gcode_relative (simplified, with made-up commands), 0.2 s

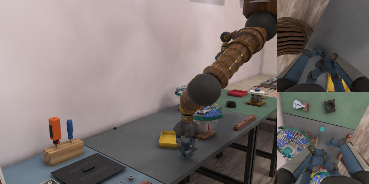R 579 -521 298, 1 0 -100, -84 54 -1, 0, tips 0 21 147, 25 0 179, 0 -24 107, -25 0 179. L 356 334 31, -1 0 -100, 22 98 0, 0, tips 0 -20 147, 16 -1 180, 0 23 112, -15 0 179. Base. Camera -298 1415 653, 65 -72 -24, -74 -67 0

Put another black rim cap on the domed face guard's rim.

T2 G91 G1 X3.4 Y-21.0 Z27.2 A0.0 B0.0 C4.0 S0.0
